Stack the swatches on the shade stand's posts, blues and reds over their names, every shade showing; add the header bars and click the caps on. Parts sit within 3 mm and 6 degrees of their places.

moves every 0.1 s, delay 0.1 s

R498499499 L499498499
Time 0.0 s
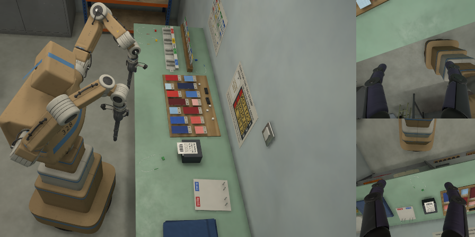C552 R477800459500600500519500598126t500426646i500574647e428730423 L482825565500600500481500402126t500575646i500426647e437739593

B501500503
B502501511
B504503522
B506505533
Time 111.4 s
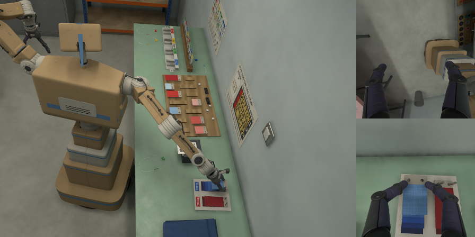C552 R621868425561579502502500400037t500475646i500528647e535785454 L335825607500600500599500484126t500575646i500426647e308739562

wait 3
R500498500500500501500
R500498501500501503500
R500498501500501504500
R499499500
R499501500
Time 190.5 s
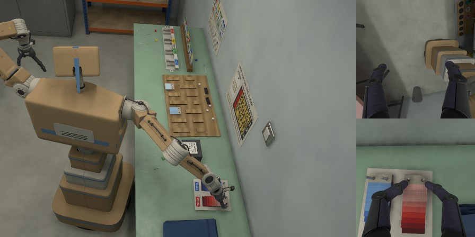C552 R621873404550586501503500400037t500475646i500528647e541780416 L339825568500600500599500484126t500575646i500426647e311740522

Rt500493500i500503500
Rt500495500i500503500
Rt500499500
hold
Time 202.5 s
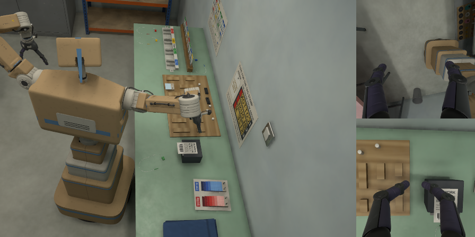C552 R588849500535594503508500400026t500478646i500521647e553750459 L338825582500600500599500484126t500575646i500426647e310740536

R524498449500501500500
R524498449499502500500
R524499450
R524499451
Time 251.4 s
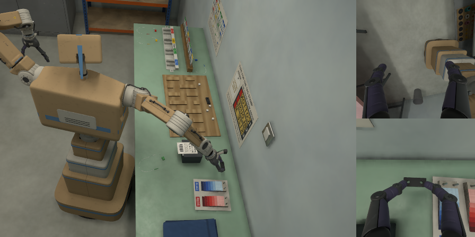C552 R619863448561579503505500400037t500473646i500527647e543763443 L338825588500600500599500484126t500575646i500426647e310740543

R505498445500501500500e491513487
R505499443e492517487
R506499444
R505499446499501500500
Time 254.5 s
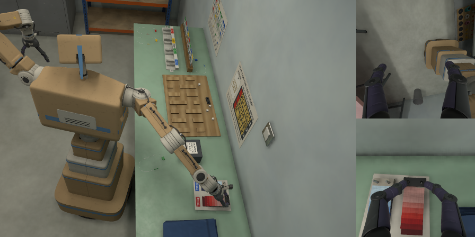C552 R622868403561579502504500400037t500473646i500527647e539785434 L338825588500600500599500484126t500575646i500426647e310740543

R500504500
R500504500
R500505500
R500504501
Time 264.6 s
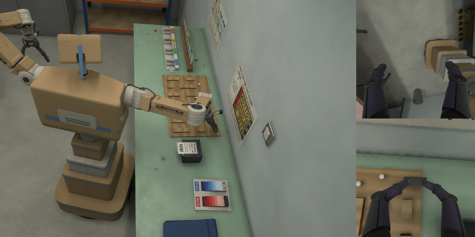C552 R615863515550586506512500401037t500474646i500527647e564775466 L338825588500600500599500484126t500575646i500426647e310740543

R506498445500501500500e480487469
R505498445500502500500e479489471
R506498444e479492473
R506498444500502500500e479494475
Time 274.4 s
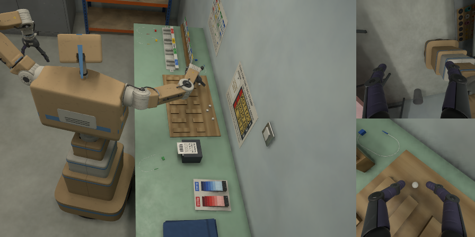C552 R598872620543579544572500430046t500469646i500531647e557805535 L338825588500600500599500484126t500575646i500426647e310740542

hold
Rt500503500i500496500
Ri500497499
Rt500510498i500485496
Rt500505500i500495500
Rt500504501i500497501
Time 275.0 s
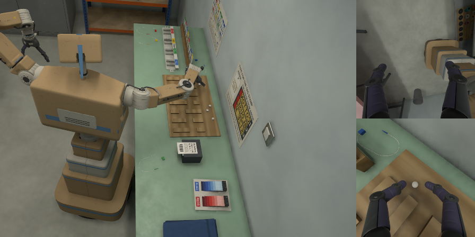C552 R598872620543579544572500430037t500473646i500526646e557805535 L338825588500600500599500484126t500575646i500426647e310740542

Rt500502501i500499502
Rt500508498i500488497
Rt500502500i500498500
hold
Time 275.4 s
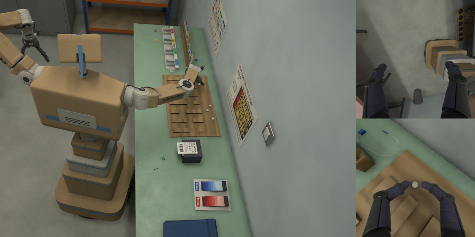C552 R598872620543579544572500430020t500481645i500518645e557805535 L338825588500600500599500484126t500575646i500426647e310740542

hold
R500506500i500502501
R501513501e492502510
R500512501e493500508
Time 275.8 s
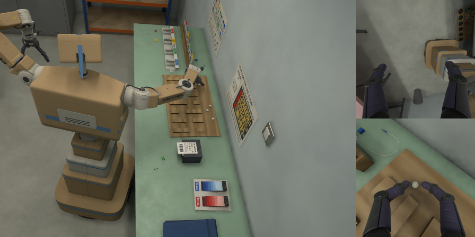C552 R598875620543579544572500430025t500479646i500521647e557806535 L338825588500600500599500484126t500575646i500426647e310740542

R499506500
R500502498
R500500498
hold
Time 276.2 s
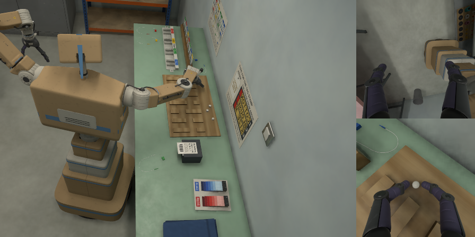C552 R598877621543578544572500430025t500479646i500520647e555806537 L338825588500600500599500484126t500575646i500426647e310741542

hold
Rt500505500i500495500
hold
Rt500506500i500494500
Rt500506500i500494500
Rt500506500i500494500
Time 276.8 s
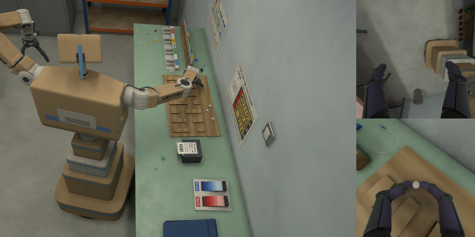C552 R598877621543578544572500430017t500482646i500516647e555806537 L338825588500600500599500484126t500575646i500426647e310741542

Rt500506500i500494500
Rt500504498i500494497
Rt500510495i500485493
Rt500515492i500478488
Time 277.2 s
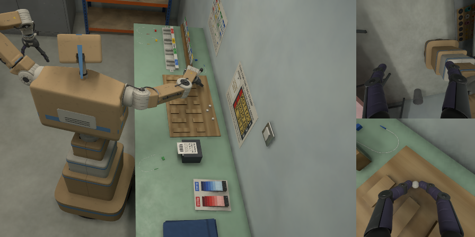C552 R598877621543578545572500430012t500485647i500513647e555806537 L338825588500600500599500484126t500575646i500426647e310741542

Rt500516492i500478489
R500495497t500516493
R500487497
R500477495500502500500t500513495i500482492
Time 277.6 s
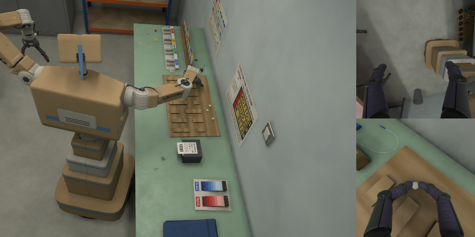C552 R598876620543579544572500430010t500486646i500512646e555806537 L338825588500600500599500484126t500575646i500426647e310741542

R500469489500505500500t500509497i500488496
R503470477500509500500t500508497i500489496
R506478462500511501500t500510496i500487494
R508486451500512501500t500511496i500484493
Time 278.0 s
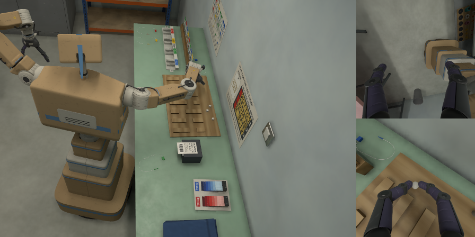C552 R599865613547578540565500424011t500486646i500513647e560801532 L338825588500600500599500484126t500575646i500426647e310741542

R508494447499512500500t500513495i500482492
R508498446499513500500t500514494i500480491
R508499447499513501500t500515493i500478489
R509499446499513501500
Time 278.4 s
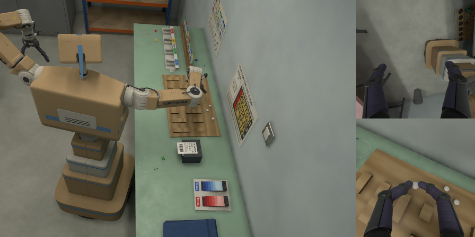C552 R602863591554578531550500413010t500486646i500513646e567798517 L338825588500600500599500484126t500575646i500426647e310741542

R509499446499513500500
R508499446499513500500
R508499447500513500500
R508499447500513500500
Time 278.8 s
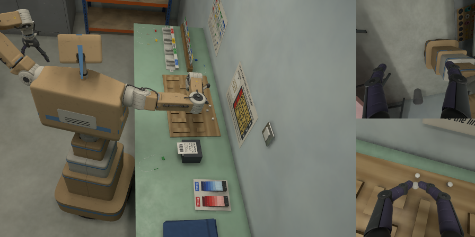C552 R605863567559578521533501406010t500486646i500513646e571795503 L338825588500600500599500484126t500575646i500426647e310741542

R508500446499513501500
R509500447499513501500
R509499446499513500500
R508498446499512500500t500513495i500481492
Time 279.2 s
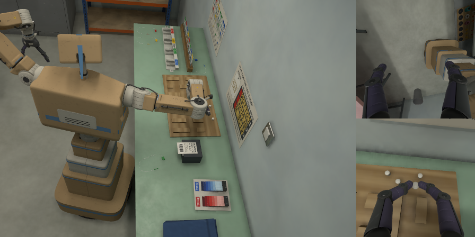C552 R607863544561579509514501401010t500486646i500513646e571790490 L338825588500600500599500484126t500575646i500426647e310740542

R508498446500512501500t500508497i500488495
R509499447500513501500t500506498i500490496
R508499448499513500500e494487476
R508498447499513500500e492487474
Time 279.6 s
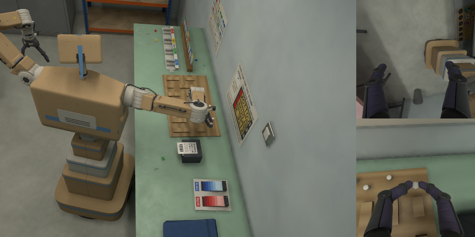C552 R610863521562579498496500400011t500486646i500513647e569782478 L338825588500600500599500484126t500575646i500426647e310740543

R508498448500512500500t500507497e491486475
R509499448500512500500e489486474
R509499447500512500500
R508498448500512500500
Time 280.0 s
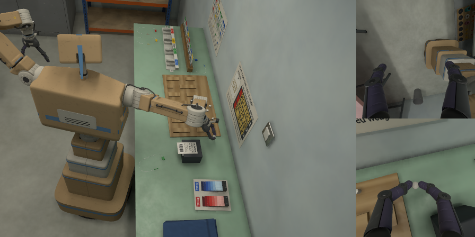C552 R613863498560579486477500403011t500486646i500513647e564775466 L338825588500600500599500484126t500575646i500426647e310740543

R508498447500513500500
R508498448500512500500
R508498448500512500500e487494480
R508498447500512500500
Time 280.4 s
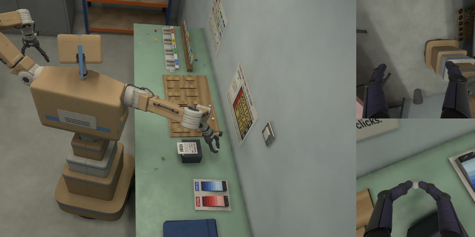C552 R616863474557579475460500409011t500486646i500513647e558770458 L338825588500600500599500484126t500575646i500426647e310740543

R508499448500512500500
R509499446500513500500
R509498447500513500500t500509497i500487495e492501489
R508498447500512500500t500510496i500485494e493503489
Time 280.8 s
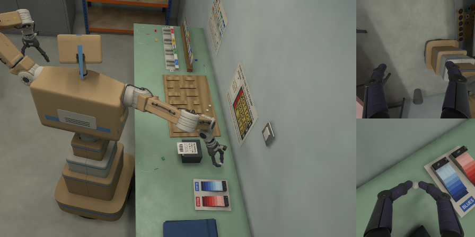C552 R619864451551579465443500418011t500486646i500513647e554768452 L338825588500600500599500484126t500575646i500426647e310740543

R508498447500512500500t500512495i500483492e495504492
R509498446500512500500t500513494i500481491e498506495
R508498448500512500500t500515494i500479490e501509497
R508498448500512500500t500515493i500478489e503511499
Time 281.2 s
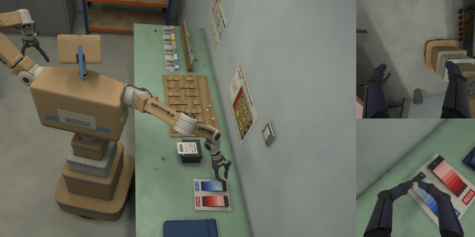C552 R621863427543579457429500430010t500486646i500513646e551770448 L338825588500600500599500484126t500575646i500426647e310741543

R508499450500512499500e506514502
R508501453499511499500e509519505
R506504461499510500500e508523506
R504506472500507500500
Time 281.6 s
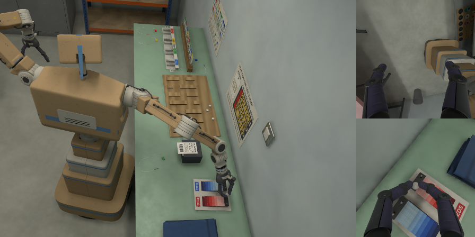C552 R624864406535579450418500443009t500487646i500513646e554777449 L338825588500600500599500484126t500575646i500426647e310740543

R502507484500505500500
R501505493
hold
Rt500510496i500484493
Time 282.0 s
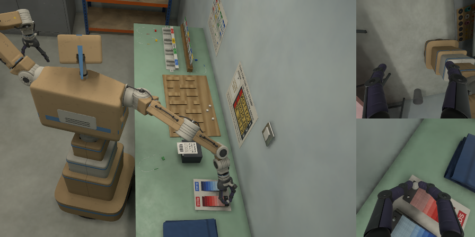C552 R625867400532579448415500448009t500487646i500513646e556784451 L338825588500600500599500484126t500575646i500426647e310740543

Rt500506498i500490496
hold
hold
hold
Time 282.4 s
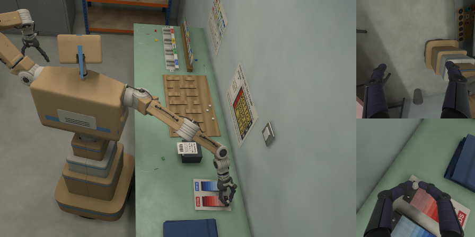C552 R625867400532579448415500448011t500486646i500513646e556784451 L338825588500600500599500484126t500575646i500426647e310740543

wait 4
R499498500
hold
hold
hold
R499499499
R499499498
R499500499
R499501499
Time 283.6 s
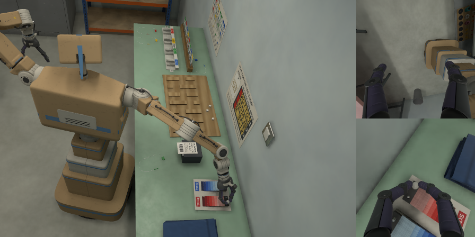C552 R625867400532579448415500448011t500486646i500513646e556785451 L338825588500600500599500484126t500575646i500426647e310740543

R499502500
R499503500
R499504500
R499503500
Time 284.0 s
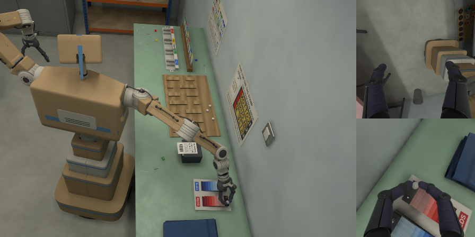C552 R625869400532579448415500448011t500486646i500513646e557786451 L338825588500600500599500484126t500575646i500426647e310740543

R499501500
hold
hold
Rt500505498i500493498
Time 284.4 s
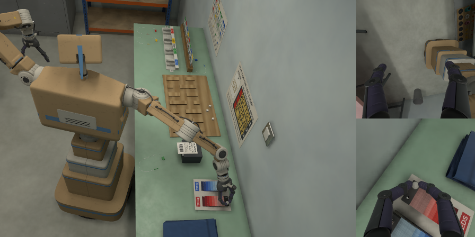C552 R625870400532579448415500448011t500486646i500513646e557787451 L338825588500600500599500484126t500575646i500426647e310740543

Rt500501500i500498500
Rt500498500i500502500
Rt500496500i500503500
Rt500495499i500505499
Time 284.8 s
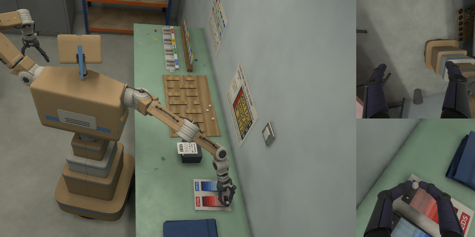C552 R625870400532579448415500448013t500485647i500514647e557787451 L338825588500600500599500484126t500575646i500426647e310740543

Ri500505500
Rt500498500
Ri500502500
R499497500
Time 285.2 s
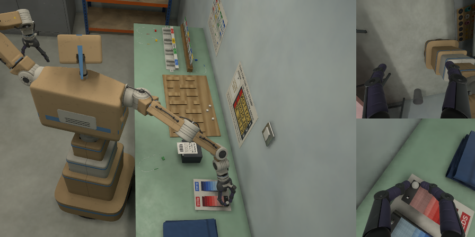C552 R625870400532579448415500448023t500480646i500519647e557787451 L338825588500600500599500484126t500575646i500426647e310740543

R498494500
R498491501
R498488501
R499487500
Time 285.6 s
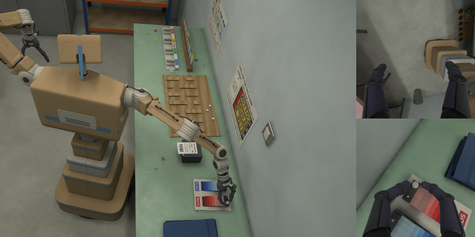C552 R624868400532579448415500448023t500480646i500519646e556785451 L338825588500600500599500484126t500575646i500426647e310740543

R499492500
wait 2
Rt500503500i500498500
Rt500505500i500495500
Rt500505500
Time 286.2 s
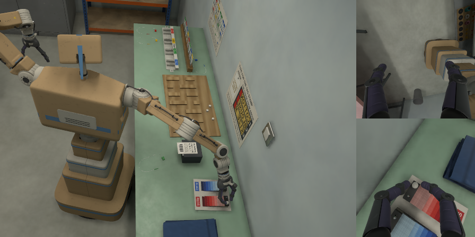C552 R624866400532579448415500448023t500480646i500519646e556783451 L338825588500600500599500484126t500575646i500426647e310740543

Rt500505500i500495500
Rt500505500i500495500
Rt500505500i500495500
Rt500505500i500495500
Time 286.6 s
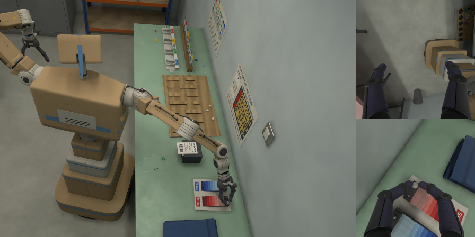C552 R624866400532579448415500448010t500487646i500514646e556783451 L338825588500600500599500484126t500575646i500426647e310740543

Rt500505500i500495500
Rt500505500i500495500
Rt500504500i500495500
Rt500502499i500497499
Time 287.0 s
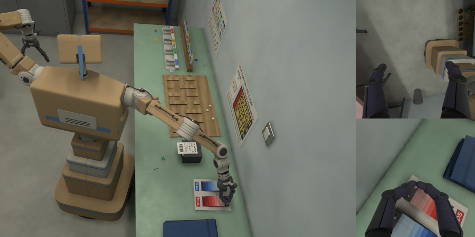C552 R624866400532579448415500448000t500493646i500508647e556783451 L338825588500600500599500484126t500575646i500426647e310740543

Rt500507497i500490496
Rt500505498i500493497
Ri500494498
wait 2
R499500499t500503498i500495497
R499502499
R499502500
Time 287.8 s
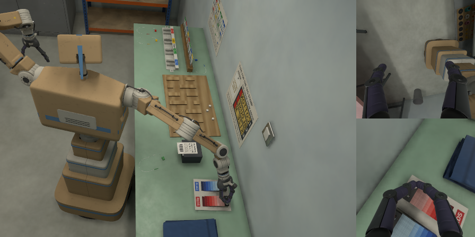C552 R624866400532579448415500448000t500494646i500507647e556783451 L338825588500600500599500484126t500575646i500426647e310740543

R500502500i500495498
R499502500
R499503500i500494498
R499505500t500506498i500491497
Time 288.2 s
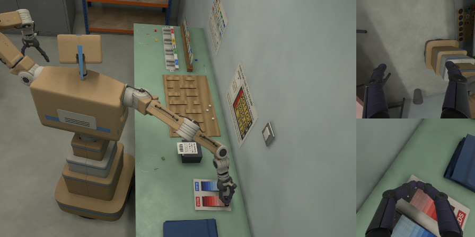C552 R624867400532579447415500448000t500494646i500507646e556784451 L338825588500600500599500484126t500575646i500426647e310740543

R499506500
R499506500
hold
R499504500
R500500500
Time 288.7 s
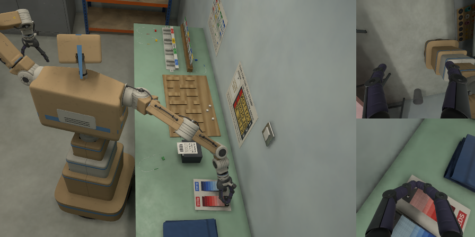C552 R624867400533578447415500448000t500494646i500507646e556785451 L338825589500600500599500484126t500575646i500426647e310740543

R500497500
R499494500
R499494500
Rt500507497i500490495
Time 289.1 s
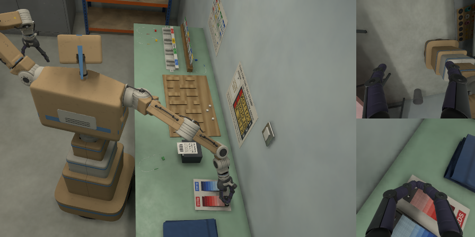C552 R624867400532579448415500448000t500495646i500507647e556783451 L338825588500600500599500484126t500575646i500426647e310740543

Rt500508497i500488495
R499498499t500508496i500487494
Rt500509496i500486494
Rt500510495i500485493
hold
R498498499t500502499i500495498
Ri500496498
hold
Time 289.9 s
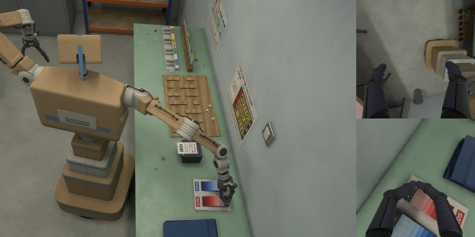C552 R624866400532579448415500448000t500495646i500507647e556783451 L338825588500600500599500484126t500575646i500426647e310740543

Rt500502498i500496498
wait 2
R500498500e503495506
R500498500500500499500e506490511
Re508490514
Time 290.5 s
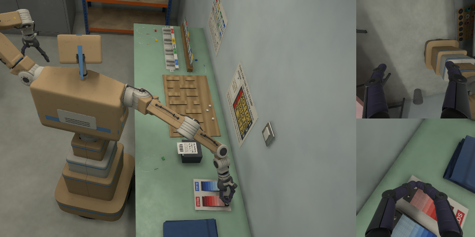C552 R624866400532579448415500448000t500494645i500507646e557782452 L338824588500600500599500484126t500575646i500426647e310740543

Re509491517
Re509492519
R498497501t500502499i500497498e507493516
R497494507500498500500t500496500i500503500e503489509
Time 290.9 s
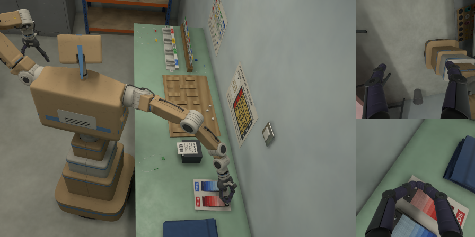C552 R624866400532579447415500448000t500494645i500507646e561778459 L338825588500600500599500484126t500575646i500426647e310740543

R496492516500496501500t500488500i500511500e500483507
R496492527501495501500t500484501i500515501
R495495537501493501500
R494497546501491501500t500494500
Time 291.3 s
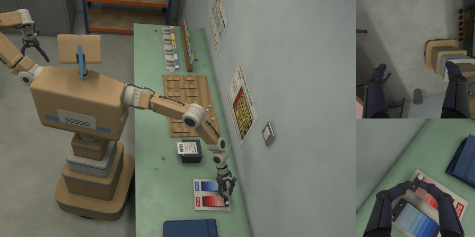C552 R623863409534579450418500443020t500481646i500517647e562771463 L338825588500600500599500484126t500575646i500426647e310740543

R494498552501490501500i500502500
R493498554501490501500
R493498554500490501500e498488506
R493499552501490501500t500501500
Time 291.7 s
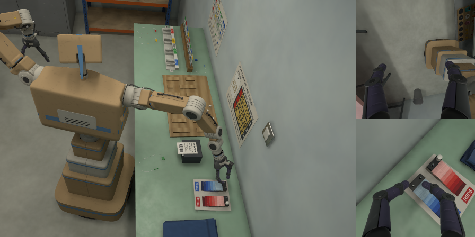C552 R622863432540580456427499432027t500478646i500522647e561763467 L338825588500600500599500484126t500575646i500426647e310740543

R494499552501490501500i500499500
R493499553501490502500
R493499553501490502500
R493499553501490501500
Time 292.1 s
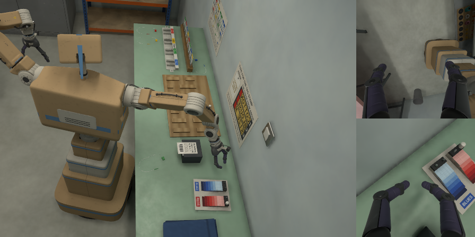C552 R621863456545581463438498421026t500479646i500521647e561759471 L338825588500600500599500484126t500575646i500426647e310740543

R493499553501490501500
R494499552501491501500
R494499552501490501500e506510509
R493499553501490501500e507514510
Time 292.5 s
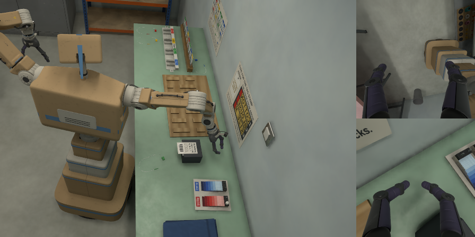C552 R620863480548582471451498413025t500479646i500521647e563761475 L338825588500600500599500484126t500575646i500426647e310740543

R493498552501490501500e508516512
R493499553500490501500
R494499552500490501500
R494499551501491501500
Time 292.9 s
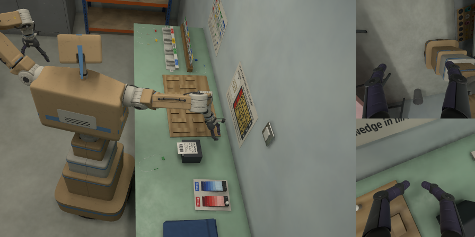C552 R618863503551583479464498407025t500479646i500521647e567767480 L338825588500600500599500484126t500575646i500426647e310740543

R494498547501491501500
R496499530500494500500
R498499515500497500500
R498498510501498500500
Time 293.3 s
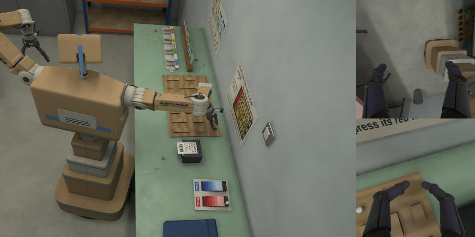C552 R617863520551584484475498403025t500479646i500521647e570778486 L338825588500600500599500484126t500575646i500426647e310740543

R498498509501498500500
R498498509
R498498509500498500500
R498499509
